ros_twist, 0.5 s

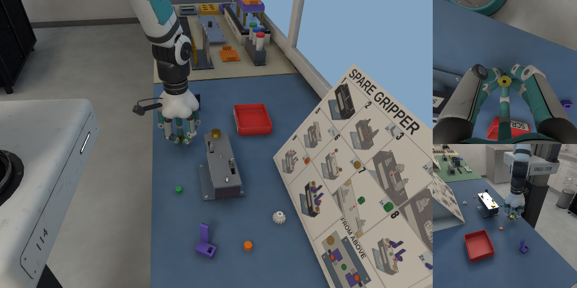R 302 386 37, 0 0 -100, 50 87 0, 17, tips 0 -18 147, 17 -5 147, 10 13 146, -10 13 146, -16 -5 147. Camera 364 -261 548, 4 77 -64, 100 -6 0

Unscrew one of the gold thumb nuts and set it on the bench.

twist: {linear: {x: 0.000, y: 0.001, z: -0.038}, angular: {x: -0.01, y: -0.01, z: -0.05}}
gripper: {position: 0.003}
thumb: {thumb_x: 0.000, thumb_y: -0.009, thumb_z: 0.005}
index: {index_x: 0.016, index_y: 0.000, index_z: 0.010}
middle: {middle_x: 0.007, middle_y: 0.010, middle_z: 0.008}
ring: {ring_x: -0.008, ring_y: 0.011, ring_z: 0.007}
little: {little_x: -0.015, little_y: -0.002, little_z: 0.009}
